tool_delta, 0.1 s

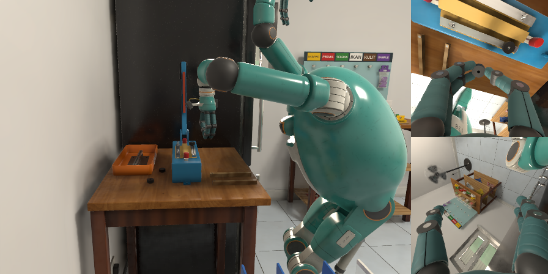R 390 -243 1414, 55 71 43, -73 66 -16, 126, tips 0 -75 146, 12 74 147, -12 74 147. L 6 247 1170, 0 100 0, -37 0 93, 14, tips 0 17 145, 12 -15 146, -12 -15 146. Base. Camera 381, 0 21 98, 100 -1 0

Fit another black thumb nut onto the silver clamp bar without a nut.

R500501500t500500500 L516512498501500446486t500488495i500511496m500511496 B500500500
